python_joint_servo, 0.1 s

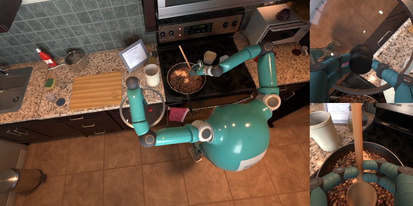R joints 136 50 -92 120 -120 63 1, 517 50 181, 73 32 -61, 40 -91 1, 5, tips 0 -13 129, 12 9 130, -12 9 130. L joints 151 108 -104 90 -72 116 35, 377 500 243, -1 -1 -100, 93 37 -1, 33, tips 0 26 145, 12 -24 146, -12 -24 146. Torso joints 437. Base. Camera -84 507 1124, 43 -9 -90, -37 -93 -8
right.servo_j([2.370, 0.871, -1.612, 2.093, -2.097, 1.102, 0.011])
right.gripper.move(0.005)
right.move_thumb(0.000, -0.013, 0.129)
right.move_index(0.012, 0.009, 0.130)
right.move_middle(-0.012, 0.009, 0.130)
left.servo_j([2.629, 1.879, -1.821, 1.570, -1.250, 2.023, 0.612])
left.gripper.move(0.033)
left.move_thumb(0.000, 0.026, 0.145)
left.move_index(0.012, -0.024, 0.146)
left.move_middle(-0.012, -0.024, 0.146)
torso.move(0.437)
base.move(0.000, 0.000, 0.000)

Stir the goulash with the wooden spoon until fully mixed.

right.servo_j([2.268, 0.955, -1.638, 2.307, -2.410, 1.124, 0.163])
right.gripper.move(0.000)
right.move_thumb(0.000, 0.004, 0.117)
right.move_index(0.012, -0.006, 0.121)
right.move_middle(-0.012, -0.005, 0.121)
left.servo_j([2.632, 1.875, -1.818, 1.566, -1.249, 2.029, 0.612])
left.gripper.move(0.018)
left.move_thumb(0.000, -0.004, 0.133)
left.move_index(0.012, 0.000, 0.137)
left.move_middle(-0.012, 0.001, 0.135)
